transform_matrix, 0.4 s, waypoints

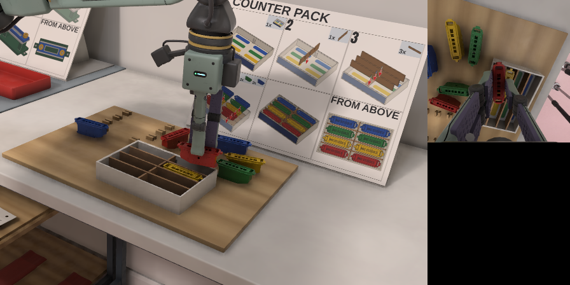R 659 -201 913, 0 0 -100, -98 -19 0, 19. Camera 44 -477 1236, 83 34 -43, 42 -90 10
matrix: 0.189 -0.982 -0.003 0.659 -0.982 -0.189 -0.002 -0.201 0.001 0.003 -1.000 0.913; gripper: 0.019

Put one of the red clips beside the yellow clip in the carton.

matrix: -0.095 -0.995 -0.003 0.666 -0.995 0.096 -0.004 -0.186 0.004 0.003 -1.000 0.906; gripper: 0.000
